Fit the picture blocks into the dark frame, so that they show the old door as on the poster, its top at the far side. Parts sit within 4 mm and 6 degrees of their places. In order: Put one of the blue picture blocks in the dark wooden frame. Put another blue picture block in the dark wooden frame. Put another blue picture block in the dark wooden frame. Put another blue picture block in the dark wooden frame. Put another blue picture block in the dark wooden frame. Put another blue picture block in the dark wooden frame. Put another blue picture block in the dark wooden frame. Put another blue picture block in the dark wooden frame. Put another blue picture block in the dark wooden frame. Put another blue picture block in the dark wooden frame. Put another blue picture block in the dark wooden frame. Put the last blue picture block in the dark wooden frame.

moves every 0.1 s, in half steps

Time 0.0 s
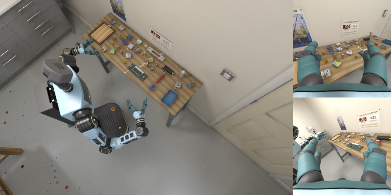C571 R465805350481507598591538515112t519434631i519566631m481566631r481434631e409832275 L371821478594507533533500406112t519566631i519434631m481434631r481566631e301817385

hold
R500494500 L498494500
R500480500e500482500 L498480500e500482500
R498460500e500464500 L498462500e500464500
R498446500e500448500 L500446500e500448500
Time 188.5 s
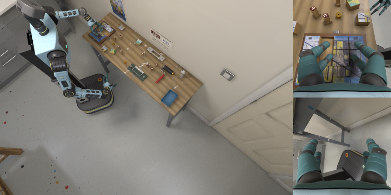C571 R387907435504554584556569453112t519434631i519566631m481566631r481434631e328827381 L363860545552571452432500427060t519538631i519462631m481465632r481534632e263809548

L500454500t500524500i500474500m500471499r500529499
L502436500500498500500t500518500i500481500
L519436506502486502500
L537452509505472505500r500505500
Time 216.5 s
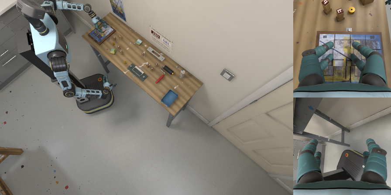C571 R387907436504554584556569453112t519434631i519566631m481566631r481434631e328827381 L372861554546578457432500426043t519531631i519472630m481470632r481529632e275795568

Lm500499500r500499500
L498496498t500502500i500498500m500498500r500502500
L498492498t500505500i500495500m500496500r500504500
L500486498t500511500i500488500m500489499r500513499
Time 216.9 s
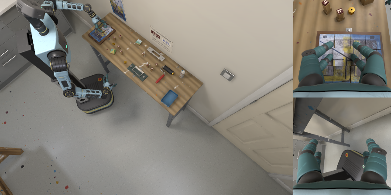C571 R387907436504554584556569453112t519434631i519566631m481566631r481434631e328827381 L372861554546578457432500426046t519533631i519471630m481467632r481531632e274795568

L500478498t500521500i500477501m500478499r500524499
L498460500t500530500i500467501m500469499r500532499
L498440500i500475501m500476500r500525500
L494422499i500482499m500484499r500516499
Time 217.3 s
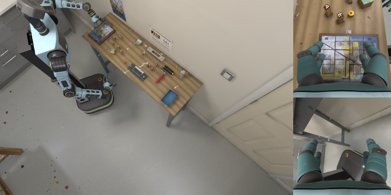C571 R387907436504554584556569453112t519434631i519566631m481566631r481434631e328827381 L372856554546578458433500426104t519562632i519442632m481441632r481560632e274791569

L493412497
L482406497e473460505
L471406494e461478490
L462414497i500499500e453496479
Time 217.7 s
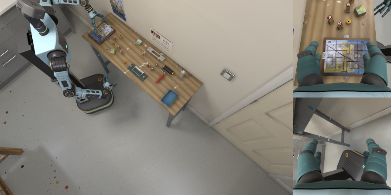C571 R387907436504554584556569453112t519434631i519566631m481566631r481434631e328827381 L370842554546578458433500426112t519566631i519435631m481434631r481566631e270784571

L460430496
L470454498
hold
hold
